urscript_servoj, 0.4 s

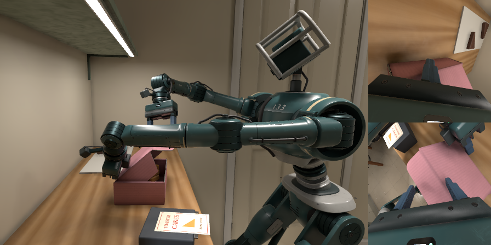R joints 106 23 -92 78 -60 73 -5, 517 6 1046, 1 48 -87, 86 -45 -24, 77. L joints 89 4 -94 22 -52 72 3, 672 31 917, 10 -60 -80, -17 -80 58, 0. Torso joints 332. Base. Camera 551 817 1224, -13 -98 -16, -99 13 2
servoj([1.8497, 0.3939, -1.6067, 1.3602, -1.0506, 1.2722, -0.0848]) # right
rq_move(76) # right
servoj([1.5456, 0.0638, -1.6469, 0.3762, -0.9018, 1.2487, 0.0574]) # left
rq_move(255) # left
set_torso([0.332])
set_base([0.000, 0.000, 0.0000])

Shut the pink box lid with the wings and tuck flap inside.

servoj([1.8376, 0.4023, -1.6179, 1.3522, -1.0986, 1.2356, -0.1255]) # right
rq_move(90) # right
servoj([1.5448, 0.0655, -1.6466, 0.3800, -0.9015, 1.2463, 0.0583]) # left
rq_move(254) # left
set_base([0.000, 0.000, 0.0006])
